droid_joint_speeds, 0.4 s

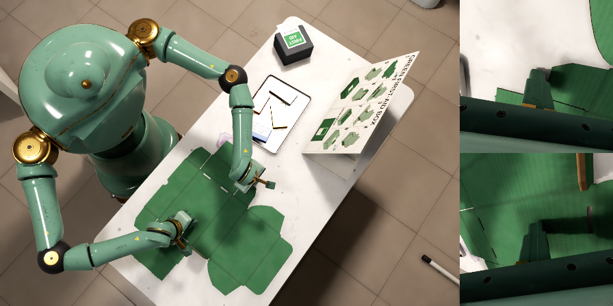R joints 97 42 -94 99 -106 60 -141, 580 -104 757, 15 49 -86, 0 -87 -49, 0. L joints 107 17 -105 69 110 -97 83, 660 146 755, 14 21 -97, 0 -98 -21, 0. Torso joints 161. Base. Camera 794 -153 2093, -19 23 -95, 78 62 -1

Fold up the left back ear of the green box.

[-0.01, 0.00, 0.00, 0.00, -0.01, -0.01, 0.00, 1.00, 0.03, -0.01, 0.00, 0.04, 0.03, -0.03, 0.05, 1.00, -0.001, 0.000, 0.000, 0.000]
